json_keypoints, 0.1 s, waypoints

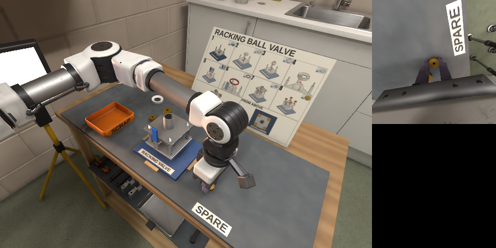R 540 -414 32, 0 0 -100, -98 21 0, 23. Camera 263 -472 504, 65 33 -69, 49 -87 5
{"arm": {"points": [540.9, -414.6, 152.4, 561.7, -419.0, 32.3, 519.2, -409.8, 32.5]}}

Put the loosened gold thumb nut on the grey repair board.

{"arm": {"points": [540.9, -414.5, 152.1, 566.2, -419.4, 32.0, 514.8, -408.8, 32.2]}}
